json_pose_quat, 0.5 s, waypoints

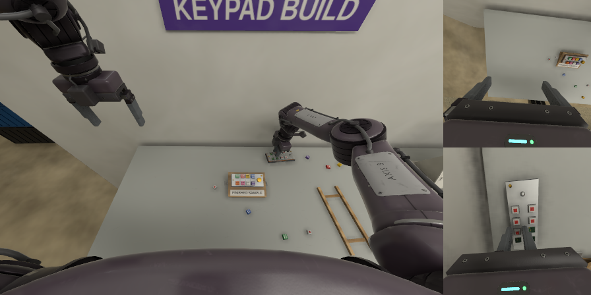R 624 -305 32, 0 0 -100, -99 -10 0, 22. L 432 276 431, 0 0 -100, 0 -100 0, 110. Base. Head 0 51. Camera 132 0 694, 62 0 -78, 0 -100 0
{"right": {"position": [0.624, -0.305, 0.032], "rotation": [0.000, -0.742, 0.670, 0.000], "gripper": 0.022}, "left": {"position": [0.432, 0.276, 0.431], "rotation": [0.000, 1.000, 0.000, -0.001], "gripper": 0.110}, "base": [0.000, 0.000, 0.000], "head": [0.001, 0.896]}

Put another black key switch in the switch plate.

{"right": {"position": [0.603, -0.308, 0.056], "rotation": [0.001, -0.742, 0.670, 0.000], "gripper": 0.029}, "left": {"position": [0.431, 0.276, 0.431], "rotation": [0.001, 1.000, 0.000, -0.001]}}
